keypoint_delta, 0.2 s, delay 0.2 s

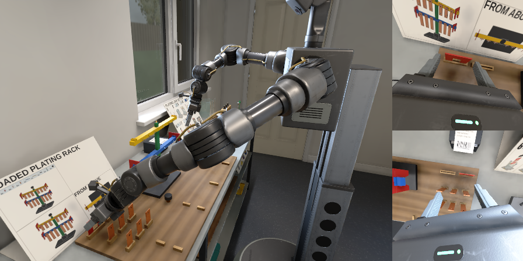R -44 428 1270, -30 95 3, 2 -2 100, 76. L -333 569 637, -63 74 26, 38 0 93, 78. Base. Camera 654, 0 36 93, 100 -1 0

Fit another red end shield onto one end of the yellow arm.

R500500500 L484519507500499500501499500 B500500500
